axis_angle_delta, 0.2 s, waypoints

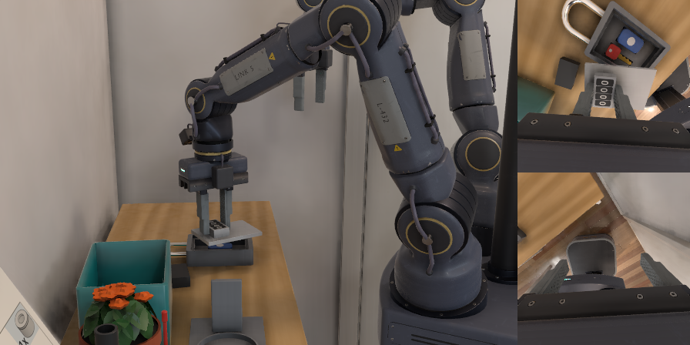R 420 -148 248, 0 0 -100, 0 -100 0, 110. L 429 255 87, -1 0 -100, -55 -83 0, 29. Base. Camera -126 1185 476, 43 -86 -26, -89 -45 0

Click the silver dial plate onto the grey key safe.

right position: 0.0 0.0 0.0
left position: 2.3 -2.5 0.0; rotation: -0.02 -0.04 -1.00 15.6; gripper: 0.0
base: 0.0 0.0 0.0
